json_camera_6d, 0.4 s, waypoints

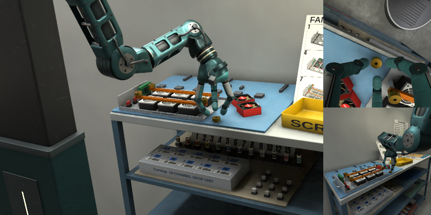R 163 5 1414, 10 93 34, -80 -12 58, 37, tips 0 -27 152, 23 14 152, -23 13 152. Base. Camera 1444, -11 -93 -35
{"arm": {"position": [0.163, 0.005, 1.414], "rotation": [-0.585, 0.334, -0.739, -0.804, -0.124, 0.581], "gripper": 0.037, "thumb": [0.000, -0.027, 0.152], "index": [0.023, 0.014, 0.152], "middle": [-0.023, 0.013, 0.152]}, "base": [0.000, 0.000, 0.000]}

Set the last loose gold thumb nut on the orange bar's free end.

{"arm": {"position": [0.167, 0.027, 1.424], "rotation": [-0.578, 0.336, -0.744, -0.809, -0.121, 0.575], "gripper": 0.037, "thumb": [0.000, -0.027, 0.153], "index": [0.023, 0.013, 0.152], "middle": [-0.024, 0.014, 0.153]}, "base": [0.000, 0.000, 0.000]}
